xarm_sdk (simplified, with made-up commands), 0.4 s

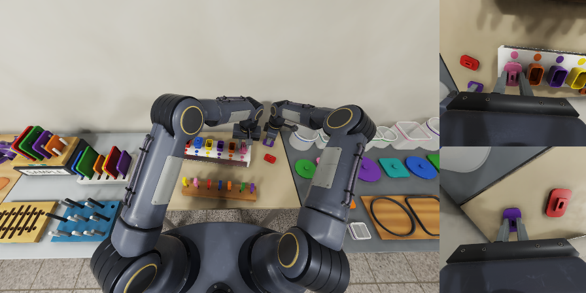R 600 -272 23, 0 0 -100, -92 39 0, 15. L 507 -118 111, 1 0 -100, 15 99 0, 25. Base. Camera 45 -2 748, 58 -1 -81, -1 -100 0
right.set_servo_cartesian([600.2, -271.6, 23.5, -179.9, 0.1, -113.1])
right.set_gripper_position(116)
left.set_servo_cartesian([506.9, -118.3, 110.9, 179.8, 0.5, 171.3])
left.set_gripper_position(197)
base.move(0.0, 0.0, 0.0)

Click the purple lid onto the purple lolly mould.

right.set_servo_cartesian([600.8, -272.0, 23.2, -179.9, 0.1, -113.1])
right.set_gripper_position(0)
left.set_servo_cartesian([504.4, -118.3, 111.0, 179.5, -0.2, 171.2])
left.set_gripper_position(201)
base.move(-0.1, -0.2, 0.0)
